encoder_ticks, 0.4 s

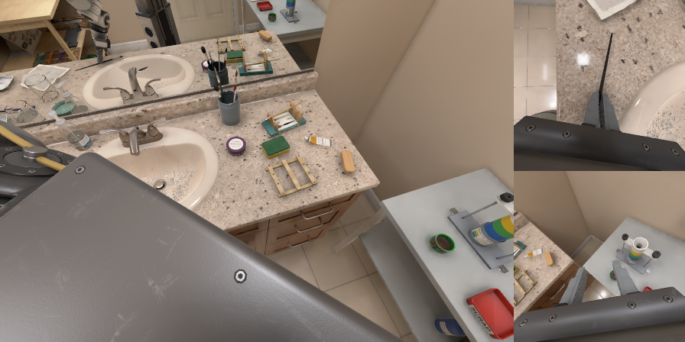R joints 96 70 -86 137 -70 -30 -37, 511 -356 1179, 70 10 -70, 15 -99 0, 45. L joints 46 90 -136 126 -26 -57 53, -21 570 875, -25 40 -88, 84 54 0, 5. Torso joints 867. Base. Head 31 57. Camera 110 35 1549, 46 27 -84, 51 -86 0
3137,2848,1072,3611,1255,1710,1630,45,2570,3074,495,3480,1747,1399,2647,5,867,0,0,2048,2395,2702

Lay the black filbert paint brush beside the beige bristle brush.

3136,2850,1072,3612,1256,1710,1629,45,2582,3133,524,3523,1704,1389,2621,0,867,0,0,2048,2395,2702
